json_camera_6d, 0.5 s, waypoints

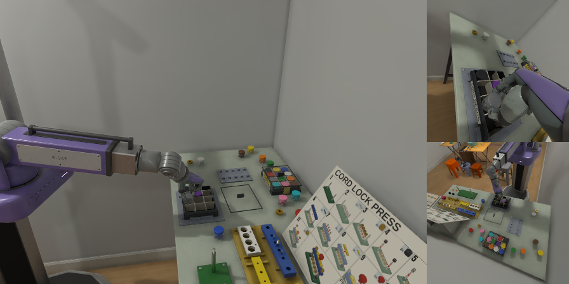R -95 208 1118, -3 90 44, 57 -35 74, 28, tips 15 24 122, 24 68 123, 6 67 123, -8 28 65, -17 31 57. Base. Camera 1539, 1 -90 -43
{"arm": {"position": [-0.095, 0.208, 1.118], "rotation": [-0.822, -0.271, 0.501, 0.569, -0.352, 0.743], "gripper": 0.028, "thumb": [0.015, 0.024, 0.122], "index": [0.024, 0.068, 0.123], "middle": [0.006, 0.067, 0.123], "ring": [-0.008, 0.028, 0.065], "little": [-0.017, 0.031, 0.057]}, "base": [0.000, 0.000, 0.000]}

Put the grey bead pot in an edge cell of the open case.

{"arm": {"position": [-0.095, 0.220, 1.123], "rotation": [-0.822, -0.255, 0.510, 0.570, -0.347, 0.745], "gripper": 0.013, "thumb": [0.017, 0.040, 0.118], "index": [0.022, 0.059, 0.121], "middle": [0.005, 0.060, 0.121], "ring": [-0.008, 0.029, 0.063], "little": [-0.016, 0.031, 0.058]}, "base": [0.000, 0.000, 0.000]}
